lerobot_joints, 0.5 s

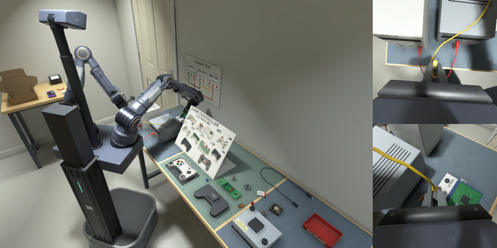R joints 11 66 -41 57 50 82 -141, 561 -339 88, -1 59 -81, 100 2 0, 11. L joints -32 43 16 129 -93 27 94, 318 -60 147, 30 -24 -92, -61 -79 1, 11. Torso joints 587. Base. Camera -806 -844 980, 79 27 -56, 31 -95 -2
{"right_j1.pos": 11.4, "right_j2.pos": 66.0, "right_j3.pos": -41.0, "right_j4.pos": 56.7, "right_j5.pos": 50.5, "right_j6.pos": 81.7, "right_j7.pos": -140.9, "right_grip.pos": 10, "left_j1.pos": -32.5, "left_j2.pos": 43.3, "left_j3.pos": 16.2, "left_j4.pos": 129.3, "left_j5.pos": -93.1, "left_j6.pos": 27.0, "left_j7.pos": 93.7, "left_grip.pos": 10, "t1.pos": 587.4, "forward.pos": 0.0, "left.pos": 0.0, "turn_left.pos": 0.0}

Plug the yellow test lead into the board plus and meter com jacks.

{"right_j1.pos": 13.2, "right_j2.pos": 68.1, "right_j3.pos": -40.5, "right_j4.pos": 54.1, "right_j5.pos": 50.7, "right_j6.pos": 81.7, "right_j7.pos": -141.1, "right_grip.pos": 0, "left_j1.pos": -32.1, "left_j2.pos": 48.6, "left_j3.pos": 15.3, "left_j4.pos": 128.2, "left_j5.pos": -103.2, "left_j6.pos": 27.9, "left_j7.pos": 102.7, "left_grip.pos": 0, "t1.pos": 588.0, "forward.pos": 0.1, "left.pos": 0.0, "turn_left.pos": 0.0}
